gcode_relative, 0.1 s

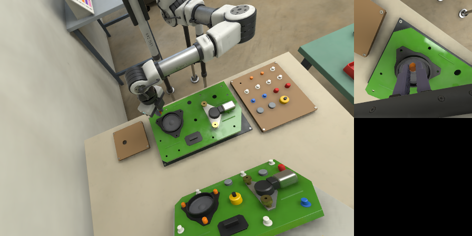R 609 -250 106, -1 0 -100, -69 73 1, 12. Base. Camera 964 -179 705, -44 -2 -90, 37 91 -20

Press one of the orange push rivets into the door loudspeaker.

G91 G1 X0.6 Y-8.6 Z-6.0 A0.0 B0.0 C0.0 S0.4
